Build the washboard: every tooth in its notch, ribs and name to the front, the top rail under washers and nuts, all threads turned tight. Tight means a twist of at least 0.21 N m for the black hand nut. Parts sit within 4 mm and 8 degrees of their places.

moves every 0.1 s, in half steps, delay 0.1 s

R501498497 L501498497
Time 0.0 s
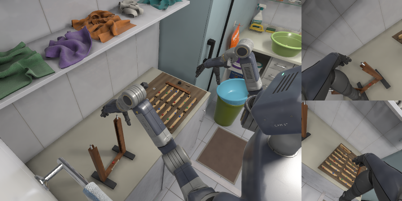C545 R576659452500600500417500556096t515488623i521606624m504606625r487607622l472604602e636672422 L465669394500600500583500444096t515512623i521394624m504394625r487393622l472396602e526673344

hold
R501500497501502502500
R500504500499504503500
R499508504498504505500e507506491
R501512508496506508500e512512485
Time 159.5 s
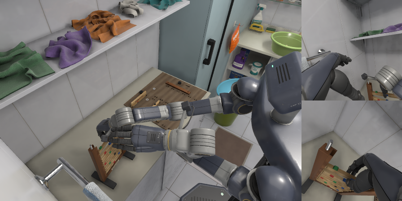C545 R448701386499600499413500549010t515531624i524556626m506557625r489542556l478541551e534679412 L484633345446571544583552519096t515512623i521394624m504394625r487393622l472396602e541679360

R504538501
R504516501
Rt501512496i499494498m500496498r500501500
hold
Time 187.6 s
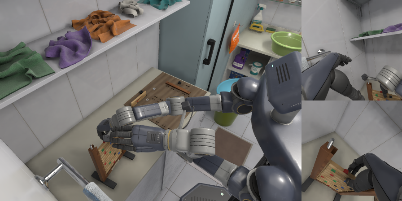C545 R449699386499600499411500546012t515532624i524560625m506559625r490542556l478541551e533675418 L484633345446571544583552519096t515512623i521394624m504394625r487393622l472396602e541679360

R508454497t500496500i500504500m500504500
R524460491t500489500i500512500m500512500r500499502l501500503
R541474483m500511500r500499506l501499503e500494513
R565488479r500499505l501499506e504512518
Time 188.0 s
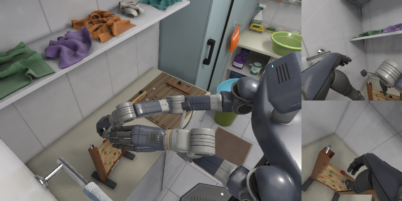C545 R451692385499600499411500546023t515527625i524565625m506565625r490541557l478541552e533672418 L484633345446571544583552519096t515512623i521394624m504394625r487393622l472396602e541679360

R581496477
R579510501499502498500r500500502l501499504
R570522530499504498500r500500502
R558534560499506498500r500500502l500500502
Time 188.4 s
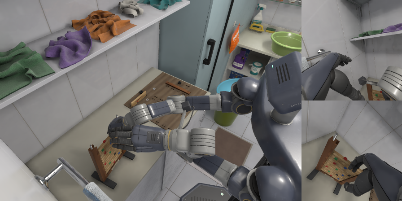C545 R466691382499600499411500546038t515520624i524573625m506573625r490540562l478539557e535677423 L484633345446571544583552519096t515512623i521394624m504394625r487393622l472396602e541679360

R550542580501508497500r500500502l500500501
R549544587502510499500r500500502e547548566
R549544587500510500500r500500502e555546563
R548542585499508498500e561546556
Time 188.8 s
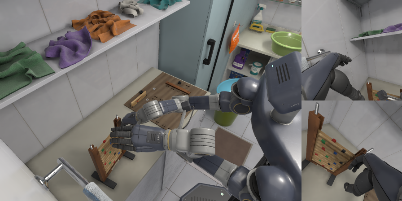C545 R478700398499600499414500551038t515520624i524573625m506573625r490540565l478539559e544689436 L484633345446571544583552519096t515512623i521394624m504394625r487393622l472396602e541679360

R546540585501508497500e563544551
R545538588502510499500e566542546
R542536591500510500500e570540540
R538534593500508500500e573534535
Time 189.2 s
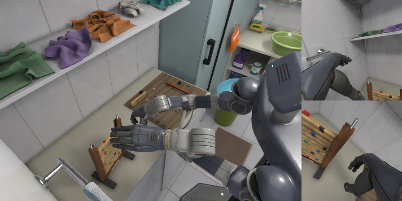C545 R488709417499600499418500557038t515520624i524573625m506573625r490540566l478539559e558699448 L484633346446571544583552519096t515512623i521394624m504394625r487393622l472396602e541679360

R538532593502508499500e572530529
R538530593502510499500e570526523
R536528593500510500500e569524520
R537528595500508500500
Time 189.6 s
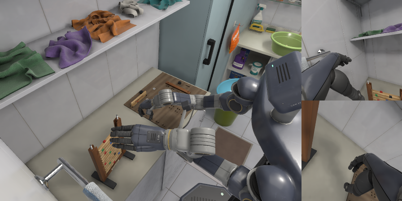C545 R495715436499600500421500562038t515520624i524573625m506573625r490540566l478539559e575706455 L484633346446571544583552519096t515512623i521394624m504394625r487393622l472396602e541679360

R537528595502508499500
R536528593502510499500
R536528593500510500500e555512503
R536528593500508500500e550508503
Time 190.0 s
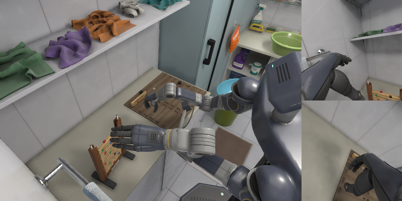C545 R504723460500600500426500568038t515520624i524573625m506573625r490540566l478539559e590712456 L484633346446571544583552519096t515512623i521394624m504394625r487393622l472396602e541679360

R536528593502508499500e543506501
R536530593502510499500e538506499
R536530593500510500500e532502501
R537528595500508500500e527500503
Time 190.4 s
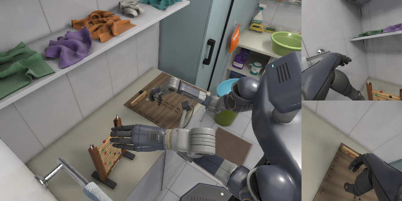C545 R510729478500600500430500572038t515520624i524573625m506573625r490540566l478539559e600713457 L484633346446571544583552519096t515512623i521394624m504394625r487393622l472396602e541679360

R535526596503508501500e521496505
R534526594503510501500e518494508
R536528593500510500500e513490512
R536528591500508500500e509488514
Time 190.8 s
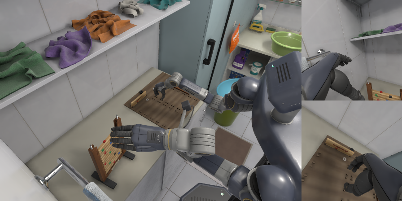C545 R518736500500600500435500576038t515520624i524573625m506573625r490540566l478539559e605713458 L484633346446571544583552519096t515512623i521394624m504394625r487393622l472396602e541679360

R533526586503508501500e505486513
R528528564503506501500
R517526541
R509516518500502500500
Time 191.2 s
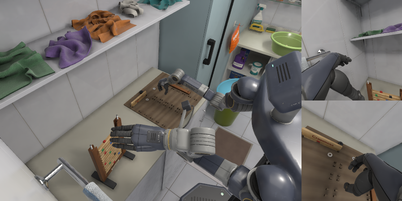C545 R526743521500600500441500580038t515520624i524573625m506573625r490540566l478539559e607710460 L484633346446571544583552519096t515512623i521394624m504394625r487393622l472396602e541679360

hold
hold
hold
hold
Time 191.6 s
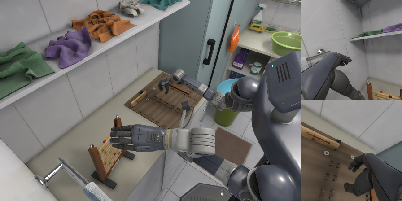C545 R527746524500600499441500581038t515520624i524573625m506573625r490540566l478539559e607710460 L484633346446571544583552519096t515512623i521394624m504394625r487393622l472396602e541679360

hold
hold
R501498496
hold
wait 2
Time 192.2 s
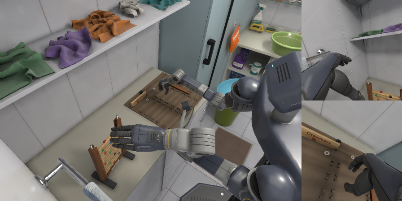C545 R527746524500600499441500581038t515520624i524573625m506573625r490540566l478539559e607710460 L484633346446571544583552519096t515512623i521394624m504394625r487393622l472396602e541679360

L501478496497506497500
L502462495493512492500e481432507
L507478489493514492500e497436516
L513510483493514492500e507462514
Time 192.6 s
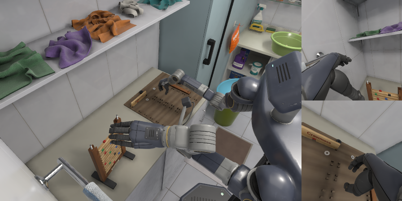C545 R526746524500600499441500581038t515520624i524573625m506573625r490540566l478539559e607710460 L484629345450574545586550514096t515512623i521394624m504394625r487393622l472396602e538671360

L515542477490518491500e514478514
L516564473486524486500e514480516
L517574470486526484500e516468515
L517578470486528484500e529448526
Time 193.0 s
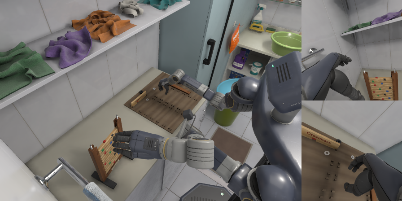C545 R527746524500600499441500581038t515520624i524573625m506573625r490540566l478539559e607710460 L488640341465582545591541495096t515512623i521394624m504394625r487393622l472396602e540664364

L518578472486528484500e532430522
L520578473483528483500e521434511
R501498497 L518570474484526485500e507450502
L513558478487522488500e501462497
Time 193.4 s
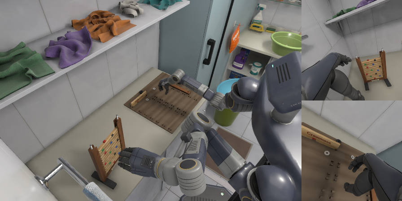C545 R527746524500600499441500581038t515520624i524573625m506573625r490540566l478539559e607710460 L492657335485590541592528471096t515512623i521394624m504394625r487393622l472396602e546651368

L507534485492512495500e499484498
Le500500500
L503500497
hold
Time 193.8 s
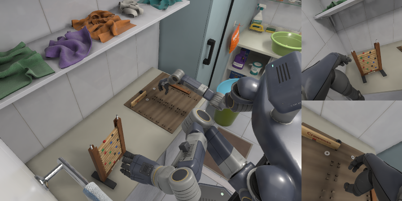C545 R526746523500600499441501581038t515520624i524573625m506573625r490540566l478539559e607710460 L494664333492592537590523463096t515512623i521394624m504394625r487393622l472396602e546646367

B500499501
B501494510
B502484526
B504473544
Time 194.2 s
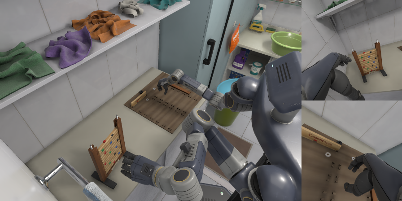C545 R523745523500600500440500580038t515520624i524573625m506573625r490540566l478539559e605710461 L494664331491592537591523465096t515512623i521394624m504394625r487393622l472396602e546647367

R501502504500500500500 B506465556
B507461561
R501502502 B507462560
B506467552
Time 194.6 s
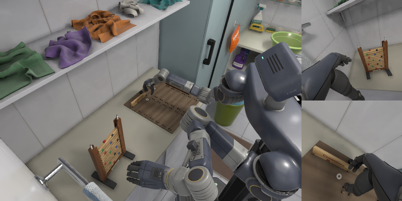C545 R495746521500600500427500568038t515520624i524573625m506573625r490540566l478539559e588710473 L499663328485592535596523481096t515512623i521394624m504394625r487393622l472396602e544647370

B504476539
L505500490502500499500 B502487522
hold
hold
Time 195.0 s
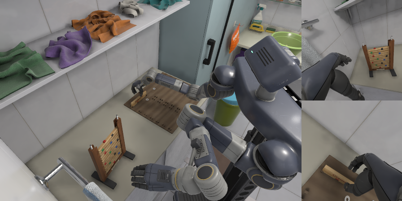C545 R478746517500600500420501560038t515520624i524573625m506573625r490540566l478539559e574710480 L502664325482592533597522491096t515512623i521394624m504394625r487393622l472396602e542646372

hold
hold
hold
hold
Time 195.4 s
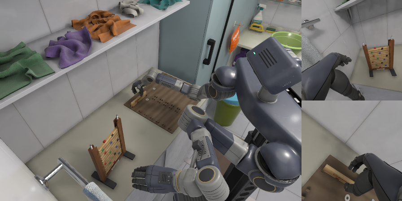C545 R479745517500600500420500561038t515520624i524573625m506573625r490540566l478539559e574710479 L503664325482592534597523491096t515512623i521394624m504394625r487393622l472396602e542646372

hold
hold
hold
hold
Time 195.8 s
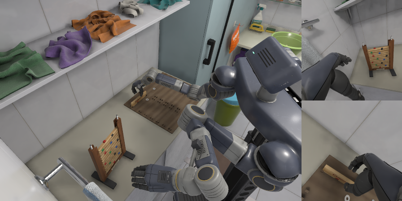C545 R479745517500600500420500561038t515520624i524573625m506573625r490540566l478539559e574710479 L502664325482592534597522491096t515512623i521394624m504394625r487393622l472396602e542646373

R505518502t500505500i500496500m500496500
R507536506
R506538504t500505500i500495500m500496500
R505532502t500504500i500495500m500496500
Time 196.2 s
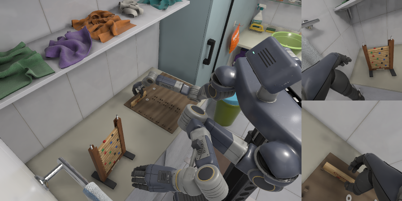C545 R479751518500600500420500561030t515524624i524569625m506570625r490540566l478539559e574711478 L502664325482592534597522491096t515512623i521394624m504394625r487393622l472396602e542646373

R504526499t500504500m500496500
R502518499t500504500i500495500m500496500
R501508497t500504500i500495500m500496500
Rt500504500i500495500m500496500
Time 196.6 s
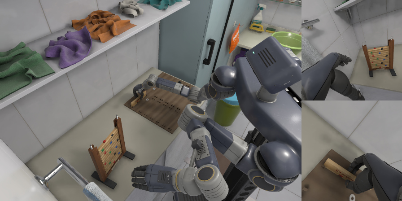C545 R480756518500600500420500561022t515528624i524565625m506565625r490540566l478539559e575713477 L502664325482592534597522491096t515512623i521394624m504394625r487393622l472396602e542646373

Rt500504500i500495500m500495500
Rt499505500i500495500m500495500
R502498499500502500500t499505500i500495500m500495500
Rt500505500i500495500m500495500
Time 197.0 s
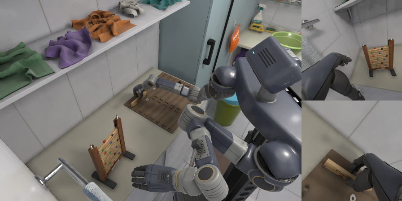C545 R480756518500600500420500561011t515533625i524559626m506560625r490540566l478539559e575713477 L502664325482592534597522491096t515512623i521394624m504394625r487393622l472396602e542646373

Rt500501500i500499500m500495500
Rt500503499i499498499m500499499
Rt501508497i499496498m500498498r500500499l501500499
Rt501513496i499494498m500497498r500500497l501500497
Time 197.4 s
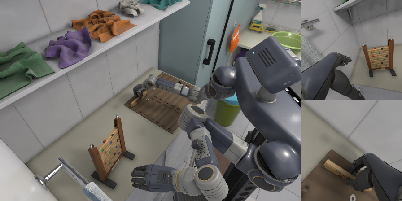C545 R480756518500600500421500561007t515534625i524557626m506557625r490540566l478539559e574713477 L502664325482592534597522491096t515512623i521394624m504394625r487393622l472396602e542646373

Ri499494498m500495498
Ri498493498r500500497
R503494497r500500497l501501497
R503490497
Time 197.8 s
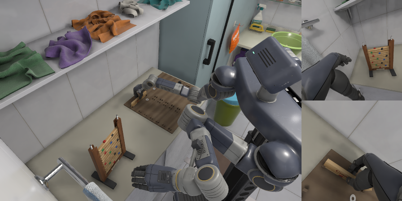C545 R480756518500600500421500561006t515536624i524557626m507557625r490540562l479539556e574713477 L502664325482592534597522491096t515512623i521394624m504394625r487393622l472396602e542646373

R502472495r500500497
R500448489r500501497l500500498
R499428468501498502500e498488513
R499416445501496502500
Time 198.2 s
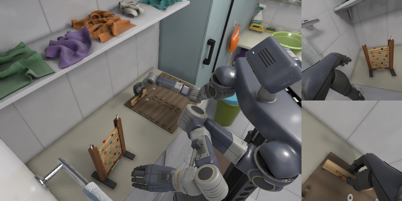C545 R480751517500600500421500561006t515536624i524556626m507557625r490540559l479540554e574712477 L502664325482592534597522491096t515512623i521394624m504394625r487393622l472396602e542646373

R499416432498496501500r500501498l500501499
R497418427496496501500
R495418423498496501500
R496418420498496501500r499501499l500501499e471478515
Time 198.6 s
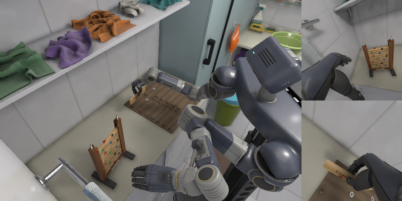C545 R479733504498600499419499559006t515536624i524556626m507557625r490541557l479541552e573711479 L503664325482592534597523491096t515512623i521394624m504394625r487393622l472396602e542646373

R497418422497496499500
R497420422497494499500
R495420421496494501500
R496420420496496501500
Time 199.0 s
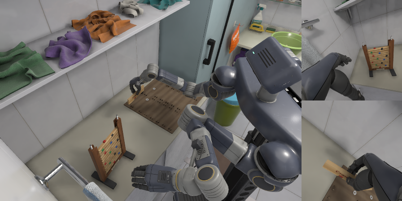C545 R477714484498600497417500556006t515536624i524556626m507557625r490542556l478542551e566706481 L502664325482592534597522491096t515512623i521394624m504394625r487393622l472396602e542647373

R496420420498496501500e445458507
R496422420498496501500e442452504
R496422420498496501500
R496422420498496501500
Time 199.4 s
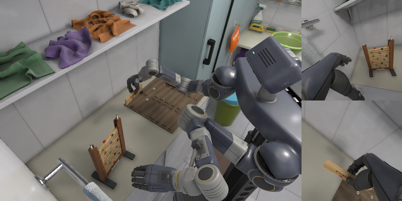C545 R476696467497600496416500553006t515536624i524556626m507557625r490542556l478542551e555697482 L502664325482592534597522491096t515512623i521394624m504394625r487393622l472396602e542646373

R496422419496496501500e438438495
R496422419496496501500e446414505
R498422420498496501500e454400508
R496424419498496501500e458390502
